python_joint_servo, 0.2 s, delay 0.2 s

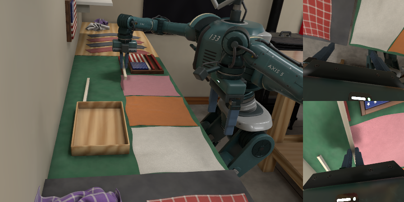R joints 77 62 -69 113 -92 101 -39, 414 -279 74, 0 0 -100, -100 1 0, 11. L joints 101 108 -69 132 110 -115 28, 219 420 172, 0 0 -100, 0 -100 0, 110. Torso joints 320. Base. Camera 538 1061 535, -18 -89 -43, -98 16 8
right.servo_j([1.341, 1.076, -1.202, 1.980, -1.609, 1.766, -0.678])
right.gripper.move(0.011)
left.servo_j([1.761, 1.887, -1.206, 2.305, 1.915, -2.003, 0.484])
left.gripper.move(0.110)
torso.move(0.320)
base.move(0.000, 0.000, 0.000)

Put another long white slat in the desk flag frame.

right.servo_j([1.298, 1.307, -1.169, 2.093, -1.564, 1.730, -0.796])
right.gripper.move(0.008)
